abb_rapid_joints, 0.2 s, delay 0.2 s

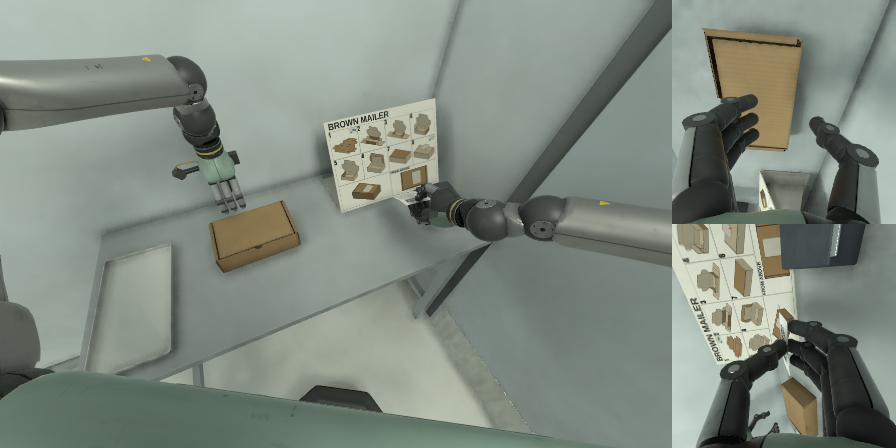R joints 94 57 -117 118 -14 -34 -77, 634 -158 166, 75 34 -58, -52 -24 -82, 0, tips 0 -4 143, 23 14 147, 0 8 146, -23 13 147. L joints 110 43 -123 82 -73 17 -21, 595 355 157, -1 0 -100, 85 53 0, 59, tips 0 39 145, 23 -38 147, 0 -38 146, -23 -37 146. Torso joints 744. Base. Camera 131 9 664, 62 7 -78, 12 -99 0
T_ROB_R: MoveAbsJ [93.6,56.5,-117.1,118.0,-13.7,-33.8,-77.0], vmax, fine, tool0;
T_ROB_R: g_MoveTo 0.0;
T_ROB_R: Set_thumb [0.0,-4.4,142.7];
T_ROB_R: Set_index [23.0,13.5,146.8];
T_ROB_R: Set_middle [0.0,7.8,145.5];
T_ROB_R: Set_ring [-23.0,13.2,146.7];
T_ROB_L: MoveAbsJ [110.2,43.0,-123.5,81.6,-73.1,17.2,-21.4], vmax, fine, tool0;
T_ROB_L: g_MoveTo 59.5;
T_ROB_L: Set_thumb [0.0,39.4,144.8];
T_ROB_L: Set_index [23.0,-37.9,146.5];
T_ROB_L: Set_middle [0.0,-37.7,146.5];
T_ROB_L: Set_ring [-23.0,-37.4,146.4];
Set_torso [743.8];
Set_base [0.0,0.0,0.0];

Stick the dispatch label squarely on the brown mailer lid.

T_ROB_R: MoveAbsJ [92.2,42.8,-114.7,119.3,-20.1,-44.4,-66.4], vmax, fine, tool0;
T_ROB_R: Set_thumb [0.0,9.7,135.0];
T_ROB_R: Set_index [23.0,13.8,147.1];
T_ROB_R: Set_middle [0.0,-8.5,137.2];
T_ROB_R: Set_ring [-23.0,13.0,146.7];
T_ROB_L: MoveAbsJ [109.3,40.7,-123.2,79.3,-72.8,17.9,-21.2], vmax, fine, tool0;
T_ROB_L: g_MoveTo 60.4;
T_ROB_L: Set_thumb [0.0,40.1,144.9];
T_ROB_L: Set_index [23.0,-38.2,146.5];
T_ROB_L: Set_middle [0.0,-38.0,146.5];
T_ROB_L: Set_ring [-23.0,-37.7,146.4];
Set_torso [742.4];
Set_base [0.1,0.1,0.0];
